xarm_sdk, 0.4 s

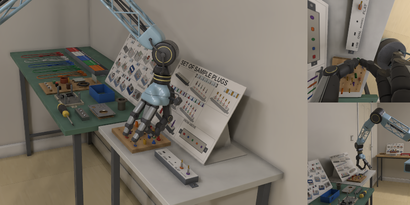R 723 -12 94, -12 -5 -99, -92 -37 13, 0, tips 0 -12 174, 30 104 173, 0 10 177, -30 98 175. Camera 367 -1214 676, 26 90 -36, 96 -27 3
arm.set_servo_cartesian([722.6, -11.9, 94.0, 172.6, 0.1, -68.3])
arm.set_gripper_position(0)
arm.move_thumb(0.0, -11.7, 174.1)
arm.move_index(30.3, 103.8, 172.9)
arm.move_middle(0.0, 9.9, 177.0)
arm.move_ring(-30.3, 97.8, 175.0)

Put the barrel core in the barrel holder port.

arm.set_servo_cartesian([766.2, -111.1, 84.8, 172.7, 0.0, -76.9])
arm.move_thumb(0.0, 23.3, 152.1)
arm.move_index(30.3, 107.7, 170.4)
arm.move_middle(0.0, -43.2, 135.0)
arm.move_ring(-30.3, 95.6, 176.3)
